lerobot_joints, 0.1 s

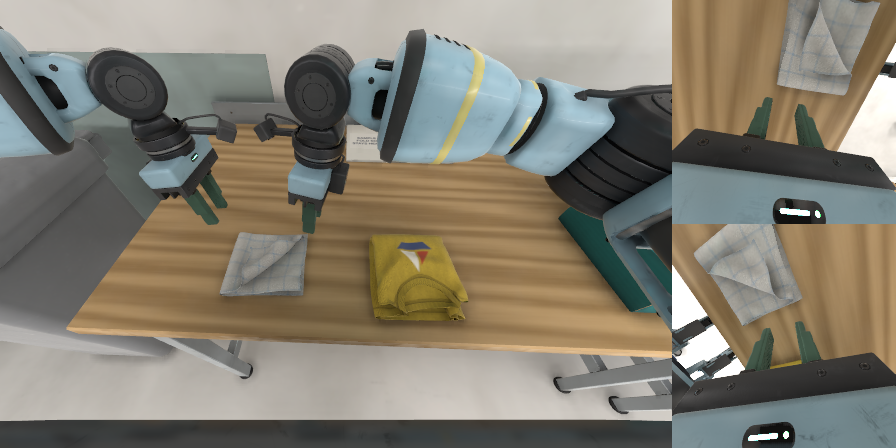R joints 129 10 -86 88 100 -88 1, 492 41 98, -5 13 -99, 98 -21 -8, 32. L joints 147 46 -112 101 113 -79 -42, 517 223 91, -6 -13 -99, -100 4 6, 33. Torso joints 306. Base. Head 0 50. Camera 222 0 402, 64 0 -76, 0 -100 0
{"right_j1.pos": 129.4, "right_j2.pos": 9.9, "right_j3.pos": -86.4, "right_j4.pos": 87.7, "right_j5.pos": 100.1, "right_j6.pos": -88.0, "right_j7.pos": 0.6, "right_grip.pos": 29, "left_j1.pos": 147.3, "left_j2.pos": 45.5, "left_j3.pos": -112.4, "left_j4.pos": 101.0, "left_j5.pos": 112.9, "left_j6.pos": -78.8, "left_j7.pos": -42.3, "left_grip.pos": 30, "t1.pos": 305.8, "forward.pos": 0.0, "left.pos": 0.0, "turn_left.pos": 0.0, "pan.pos": 0.0, "tilt.pos": 49.9}

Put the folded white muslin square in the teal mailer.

{"right_j1.pos": 126.6, "right_j2.pos": 6.4, "right_j3.pos": -87.3, "right_j4.pos": 82.5, "right_j5.pos": 97.8, "right_j6.pos": -86.7, "right_j7.pos": -8.3, "right_grip.pos": 31, "left_j1.pos": 144.6, "left_j2.pos": 44.8, "left_j3.pos": -112.7, "left_j4.pos": 102.0, "left_j5.pos": 111.6, "left_j6.pos": -75.5, "left_j7.pos": -37.7, "left_grip.pos": 31, "t1.pos": 305.6, "forward.pos": 0.0, "left.pos": -0.1, "turn_left.pos": 0.0, "pan.pos": 0.0, "tilt.pos": 49.9}
